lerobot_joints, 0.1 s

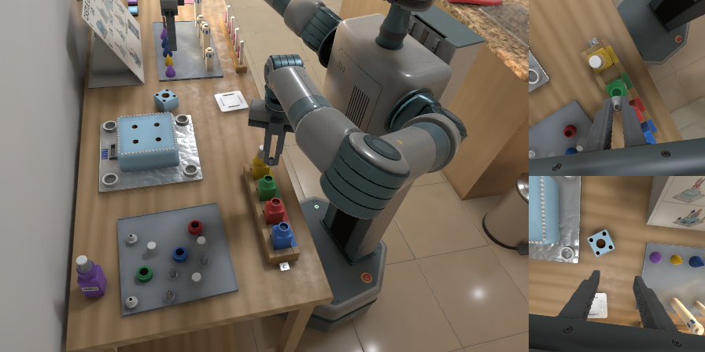R joints 124 79 -104 112 -77 105 -130, 458 -498 1067, 0 0 -100, -26 -96 0, 56. L joints 116 24 -95 132 112 -78 -19, 381 50 1035, 0 -1 -100, -83 56 0, 14. Torso joints 660. Base. Camera 768 632 1767, -35 -55 -75, -89 45 9
{"right_j1.pos": 124.1, "right_j2.pos": 78.7, "right_j3.pos": -104.3, "right_j4.pos": 112.5, "right_j5.pos": -76.7, "right_j6.pos": 104.9, "right_j7.pos": -130.1, "right_grip.pos": 44, "left_j1.pos": 116.2, "left_j2.pos": 23.7, "left_j3.pos": -95.3, "left_j4.pos": 132.2, "left_j5.pos": 111.6, "left_j6.pos": -78.0, "left_j7.pos": -18.9, "left_grip.pos": 11, "t1.pos": 659.9, "forward.pos": 0.0, "left.pos": 0.0, "turn_left.pos": 0.0}

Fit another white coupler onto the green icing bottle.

{"right_j1.pos": 124.1, "right_j2.pos": 78.7, "right_j3.pos": -104.3, "right_j4.pos": 112.5, "right_j5.pos": -76.7, "right_j6.pos": 104.9, "right_j7.pos": -130.1, "right_grip.pos": 44, "left_j1.pos": 114.6, "left_j2.pos": 23.3, "left_j3.pos": -96.6, "left_j4.pos": 132.9, "left_j5.pos": 109.1, "left_j6.pos": -77.0, "left_j7.pos": -17.9, "left_grip.pos": 0, "t1.pos": 659.8, "forward.pos": 0.0, "left.pos": 0.0, "turn_left.pos": 0.0}
